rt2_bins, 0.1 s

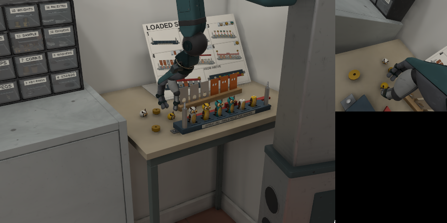R 376 261 52, -15 -2 -99, 85 51 -14, 34, tips 15 22 125, 24 71 125, 7 71 126. Base. Camera -722 516 551, 89 -20 -42, -23 -97 -2

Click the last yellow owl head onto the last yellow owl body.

0 129 127 127 121 113 151 165 128 128 128 128 128 128 128 128 128 128 128 128
